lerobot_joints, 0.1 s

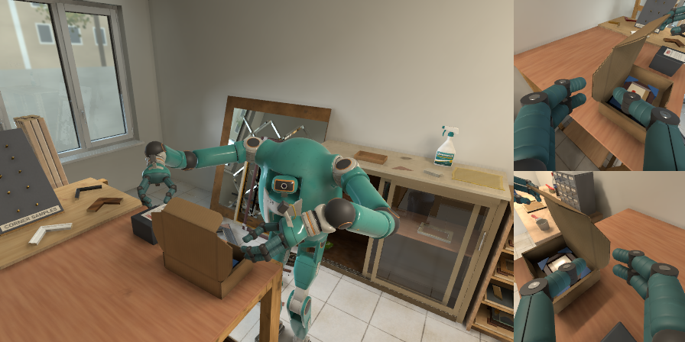R joints 75 54 -31 78 98 -56 67, 659 -140 194, 56 73 -40, 80 -61 1, 34, tips 0 -26 145, 12 25 146, -12 25 146. L joints 71 58 -25 71 106 -62 56, 662 220 189, 55 -73 -39, -79 -61 2, 34, tips 0 26 145, 12 -25 147, -12 -25 147. Torso joints 484. Base. Camera 1150 588 637, -75 -54 -38, -59 81 2
{"right_j1.pos": 74.7, "right_j2.pos": 54.2, "right_j3.pos": -31.0, "right_j4.pos": 77.6, "right_j5.pos": 97.8, "right_j6.pos": -55.8, "right_j7.pos": 67.3, "right_grip.pos": 27, "right_thumb_x.pos": 0.0, "right_thumb_y.pos": -26.0, "right_thumb_z.pos": 145.4, "right_index_x.pos": 11.5, "right_index_y.pos": 24.6, "right_index_z.pos": 146.4, "right_middle_x.pos": -11.5, "right_middle_y.pos": 25.0, "right_middle_z.pos": 146.4, "left_j1.pos": 70.7, "left_j2.pos": 57.8, "left_j3.pos": -24.8, "left_j4.pos": 70.6, "left_j5.pos": 105.6, "left_j6.pos": -61.8, "left_j7.pos": 56.5, "left_grip.pos": 27, "left_thumb_x.pos": 0.0, "left_thumb_y.pos": 26.3, "left_thumb_z.pos": 145.1, "left_index_x.pos": 11.5, "left_index_y.pos": -24.8, "left_index_z.pos": 146.8, "left_middle_x.pos": -11.5, "left_middle_y.pos": -24.7, "left_middle_z.pos": 146.7, "t1.pos": 484.0, "forward.pos": 0.0, "left.pos": 0.0, "turn_left.pos": 0.0}

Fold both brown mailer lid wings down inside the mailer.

{"right_j1.pos": 77.0, "right_j2.pos": 47.7, "right_j3.pos": -28.4, "right_j4.pos": 64.0, "right_j5.pos": 105.4, "right_j6.pos": -61.6, "right_j7.pos": 50.4, "right_grip.pos": 27, "right_thumb_x.pos": 0.0, "right_thumb_y.pos": -26.2, "right_thumb_z.pos": 145.5, "right_index_x.pos": 11.5, "right_index_y.pos": 24.9, "right_index_z.pos": 146.5, "right_middle_x.pos": -11.5, "right_middle_y.pos": 24.6, "right_middle_z.pos": 146.4, "left_j1.pos": 73.9, "left_j2.pos": 51.4, "left_j3.pos": -23.5, "left_j4.pos": 58.1, "left_j5.pos": 110.0, "left_j6.pos": -67.5, "left_j7.pos": 42.7, "left_grip.pos": 27, "left_thumb_x.pos": 0.0, "left_thumb_y.pos": 26.4, "left_thumb_z.pos": 145.1, "left_index_x.pos": 11.5, "left_index_y.pos": -25.6, "left_index_z.pos": 146.6, "left_middle_x.pos": -11.5, "left_middle_y.pos": -24.8, "left_middle_z.pos": 146.6, "t1.pos": 484.1, "forward.pos": 0.0, "left.pos": 0.1, "turn_left.pos": 0.0}
